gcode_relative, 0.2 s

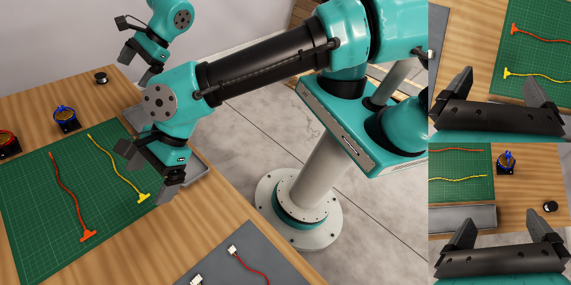R 796 -144 979, 66 14 -74, 43 -88 22, 94. L 802 195 939, 49 28 -83, 44 -90 -4, 94. Camera 776 469 1351, -24 -62 -75, -95 29 6

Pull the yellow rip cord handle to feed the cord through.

T1 G91 G1 X39.8 Y11.6 Z-8.4 A2.6 B2.6 C-5.6 S94.0
T2 G91 G1 X17.2 Y-4.8 Z-9.6 A-1.8 B1.0 C0.6 S94.0
